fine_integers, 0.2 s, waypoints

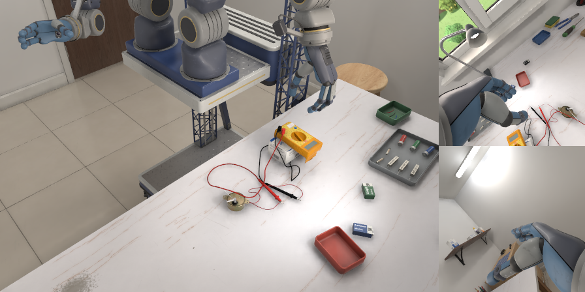R 638 94 409, 35 92 17, 92 -37 12, 81, tips 13 -10 103, 18 89 104, 3 90 105, -11 90 102. L 324 597 332, 23 -29 -93, 6 -95 31, 40, tips 13 -15 104, 18 -67 105, 3 -68 105, -10 -70 102. Camera 914 975 791, -51 -56 -66, -73 68 -1
63847,9427,40894,-12827,-10099,-16659,8060,1251,-1033,10330,1776,8897,10428,329,8961,10529,-1056,8988,10219,32403,59700,33215,28152,1411,3212,3964,1286,-1511,10411,1765,-6686,10526,340,-6784,10499,-1045,-6953,10225

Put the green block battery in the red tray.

63860,9412,40896,-12815,-10098,-16674,8060,1251,-1032,10330,1776,8896,10428,329,8961,10529,-1056,8988,10219,29856,63247,28934,27434,2743,1549,4555,1274,-992,10427,1761,-6922,10511,339,-6829,10515,-1049,-6941,10224
